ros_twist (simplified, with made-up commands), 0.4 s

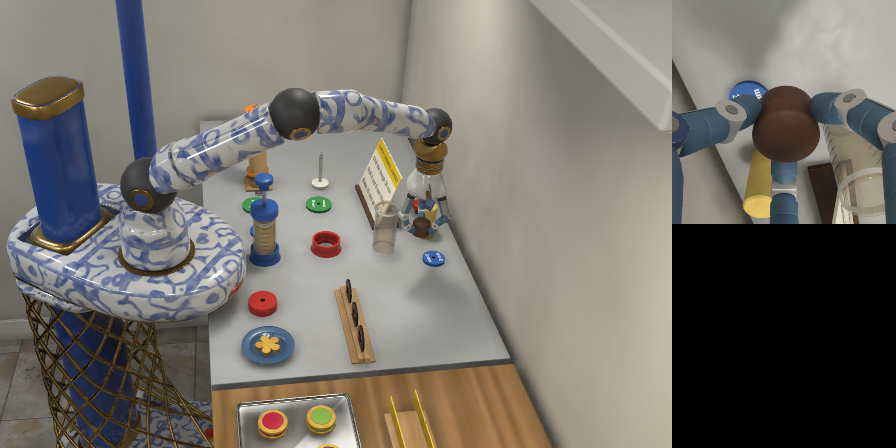R 532 348 142, 1 0 -100, -99 14 -1, 34, tips 0 -24 146, 22 13 146, -21 12 146. Base. Camera 898 -1050 1165, -31 75 -59, 91 41 4

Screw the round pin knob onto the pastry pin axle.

twist: {linear: {x: -0.183, y: 0.056, z: 0.131}, angular: {x: 0.01, y: -0.02, z: 0.44}}
gripper: {position: 0.019}
thumb: {thumb_x: 0.000, thumb_y: 0.000, thumb_z: 0.000}
index: {index_x: 0.000, index_y: 0.000, index_z: 0.000}
middle: {middle_x: 0.000, middle_y: 0.000, middle_z: 0.000}
cmd_vel: {linear: {x: 0.000, y: 0.000}, angular: {z: 0.000}}
